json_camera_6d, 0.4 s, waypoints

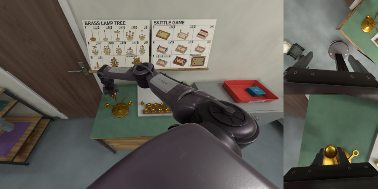R -246 5 817, -8 47 88, 94 -26 23, 40. L -406 114 227, 0 64 77, 78 -48 40, 110. Base. Head -39 50. Camera 752, 0 -64 -77
{"right": {"position": [-0.246, 0.005, 0.817], "rotation": [-0.340, -0.840, 0.423, 0.937, -0.265, 0.227], "gripper": 0.040}, "left": {"position": [-0.406, 0.114, 0.227], "rotation": [-0.624, -0.600, 0.501, 0.781, -0.477, 0.402], "gripper": 0.110}, "base": [0.000, 0.000, 0.000], "head": [-0.674, 0.872]}

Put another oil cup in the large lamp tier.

{"right": {"position": [-0.246, 0.019, 0.833], "rotation": [-0.331, -0.842, 0.426, 0.941, -0.259, 0.220], "gripper": 0.030}, "left": {"position": [-0.407, 0.114, 0.228], "rotation": [-0.624, -0.600, 0.500, 0.781, -0.477, 0.402], "gripper": 0.110}, "base": [0.000, 0.000, 0.000], "head": [-0.669, 0.871]}
